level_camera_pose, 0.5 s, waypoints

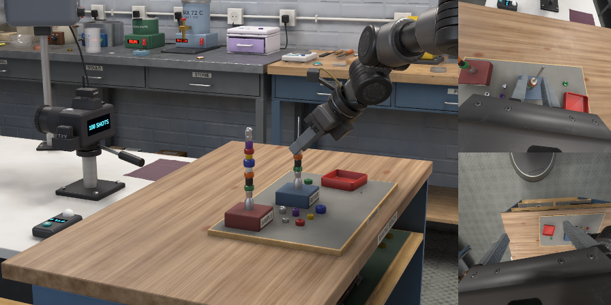R 462 130 1627, 0 100 0, -25 0 -97, 110. L 142 383 1504, -59 71 39, 55 0 83, 27. Camera 517, 0 25 97, 100 1 0
R615533657500600500475500403110 L535596626441571539555500583027

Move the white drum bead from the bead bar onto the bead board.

R616533657 L535596627441571539555500584007
